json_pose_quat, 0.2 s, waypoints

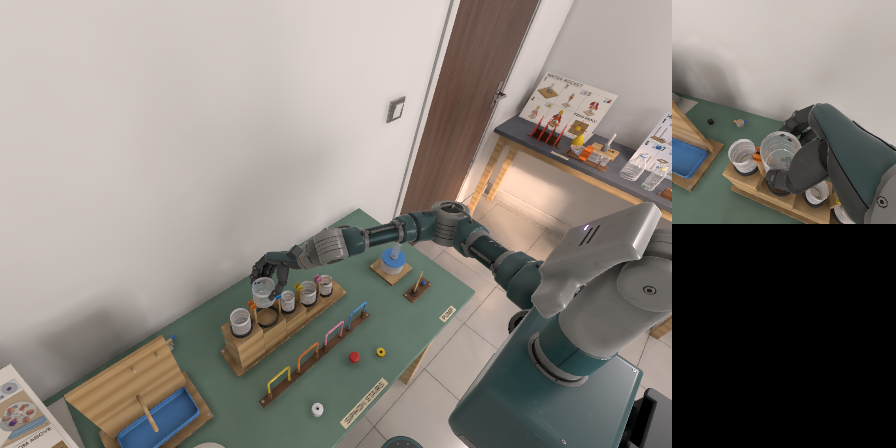R 610 119 244, -2 58 -81, 100 3 0, 51, tips 15 14 124, 22 79 126, 4 80 125, -12 74 122, -28 76 109. Base. Camera 138 408 1005, 47 -54 -69, -70 -71 8
{"arm": {"position": [0.610, 0.119, 0.244], "rotation": [0.220, -0.663, -0.684, -0.211], "gripper": 0.051, "thumb": [0.015, 0.014, 0.124], "index": [0.022, 0.079, 0.126], "middle": [0.004, 0.080, 0.125], "ring": [-0.012, 0.074, 0.122], "little": [-0.028, 0.076, 0.109]}, "base": [0.000, 0.000, 0.000]}

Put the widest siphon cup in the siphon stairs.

{"arm": {"position": [0.609, 0.120, 0.233], "rotation": [0.222, -0.662, -0.683, -0.213], "gripper": 0.036, "thumb": [0.016, 0.026, 0.123], "index": [0.022, 0.071, 0.125], "middle": [0.004, 0.076, 0.124]}}
